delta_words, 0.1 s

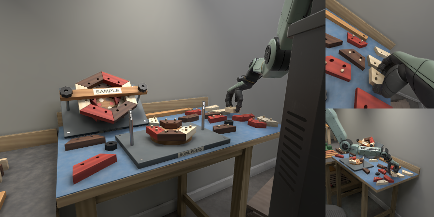R 405 226 1012, 0 100 1, -32 -1 95, 36, tips 19 29 148, 31 84 150, 8 84 150, -13 48 73. Base. Camera 281, 0 22 98, 100 1 0

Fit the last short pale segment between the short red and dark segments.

R left 36 up 11 near 26 ccw 4 close 15t504540485i498479494m499480492r500501498
